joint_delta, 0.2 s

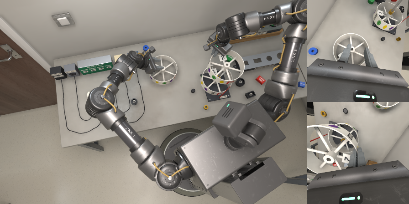R joints 132 38 -119 124 -70 26 -109, 440 -266 248, 0 0 -100, 98 20 0, 2. L joints 102 18 -118 85 -21 32 -104, 572 -19 158, -12 -70 -71, -99 17 0, 39. Torso joints 756. Base. Camera 120 289 1269, 24 -14 -96, -51 -86 0

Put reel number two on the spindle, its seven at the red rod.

R461500490510517454510498 L499500500499500501500500 B500500500
